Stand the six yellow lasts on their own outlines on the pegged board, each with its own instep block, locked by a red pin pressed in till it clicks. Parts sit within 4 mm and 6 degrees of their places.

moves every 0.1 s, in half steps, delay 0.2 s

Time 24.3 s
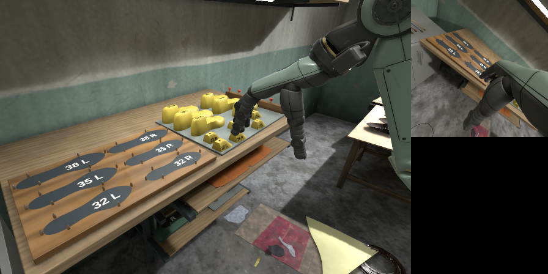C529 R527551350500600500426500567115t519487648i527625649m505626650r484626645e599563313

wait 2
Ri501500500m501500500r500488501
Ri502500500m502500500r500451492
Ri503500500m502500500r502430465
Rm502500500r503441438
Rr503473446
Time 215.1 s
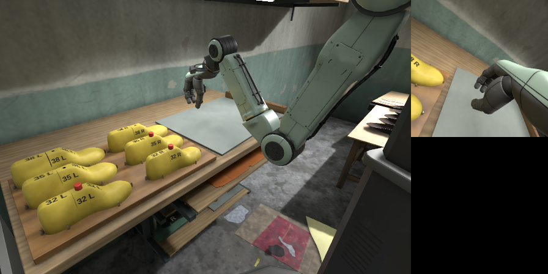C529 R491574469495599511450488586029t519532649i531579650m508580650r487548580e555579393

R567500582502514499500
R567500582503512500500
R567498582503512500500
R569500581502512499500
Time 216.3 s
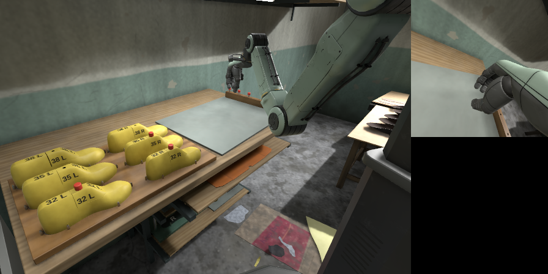C529 R536574523497599512476487596029t519532649i531579650m508580650r487548580e566570421

R566504581503514500500
R565512579503512500500
R560520573502510499500
R548528561502510499500
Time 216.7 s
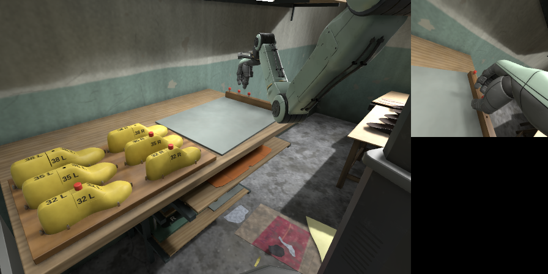C529 R551575541498599513485487598029t519532649i531579650m508580650r487548580e570563431

R529530541
R515528519504504499500
R502520506
R498512501
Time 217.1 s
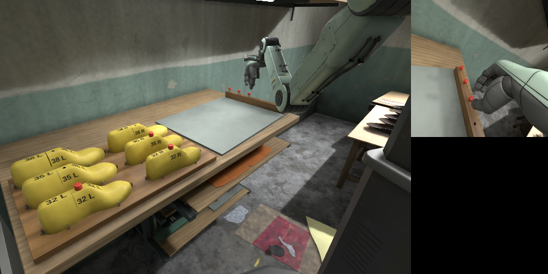C529 R560581553499599513491487599029t519532649i531579650m508580650r487548580e573559436

hold
hold
hold
hold
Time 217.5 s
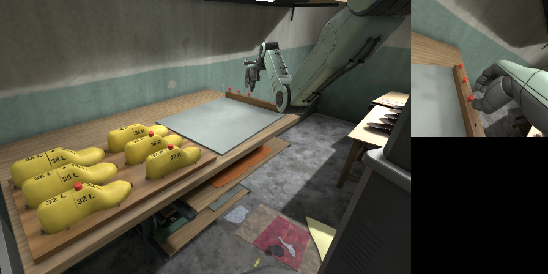C529 R561583554499599514492486599029t519532649i531579650m508580650r487548580e573560435

hold
R499512498
R499524498498500501500
R499530498
R500530500
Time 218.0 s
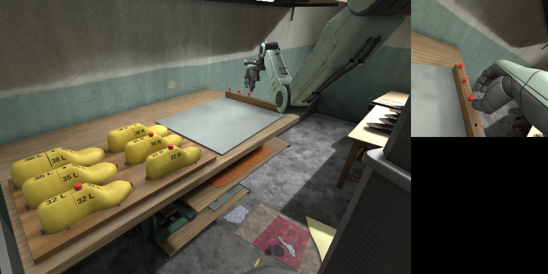C529 R560585553499599514491486599029t519532649i531579650m508580650r487548580e573560434

R500526500
R500518500
R499510498
hold
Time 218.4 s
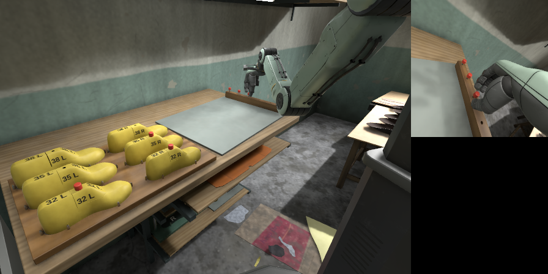C529 R560591553499599514492486599029t519532649i531579650m508580650r487548580e573561433

hold
R500500500
Rt500502500i500498500m500498500
Rt500506500i500494500m500495500
Rm500495500
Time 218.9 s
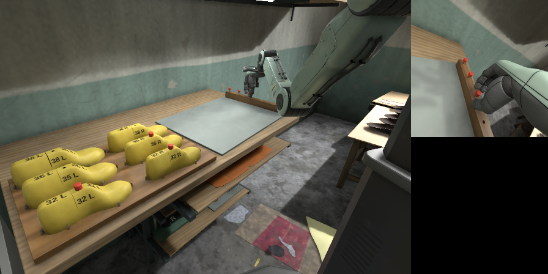C529 R560592553499599514492486599028t519532649i531579650m508580650r487548580e573562433

Rt500506500i500494500m500495500
Rt500505500i500494500m500495500
Rt500505500i500494500m500495500
Rt500505500i500494500m500495500
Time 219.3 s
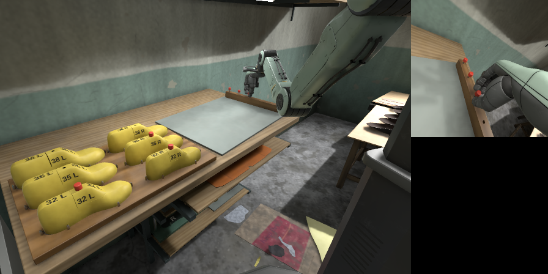C529 R560592553499599514492486599014t519540649i531571650m508573650r487548580e573562433

Rt500505500i500494500m500495500
Rt501505499i499497499m500498499
Rt502514495i498494497m499494497r500501498
Rt503523491i497490495m499490494r500500496
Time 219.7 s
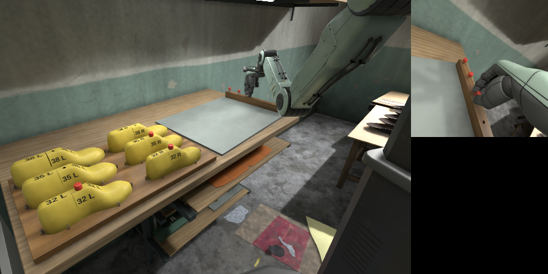C529 R560591553499599514492486599007t519542650i531567651m508569651r487548580e573562433

Rt503525490i497488495m499488494
R500496500t502524490i497487495m500487494r500500496
R500478500r500500497
R500458500r500500497
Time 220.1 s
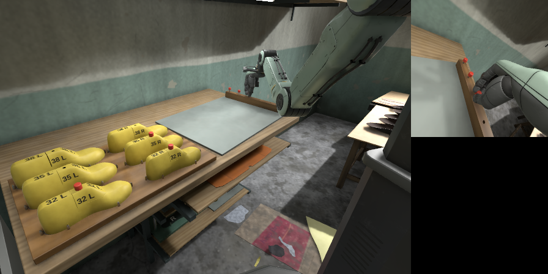C529 R560591553499599514492486599003t520545648i530566650m508569650r487548575e573562433

R500442500r500501497
R498430497
R486414486500498500500r500501497
R471410467500496500500
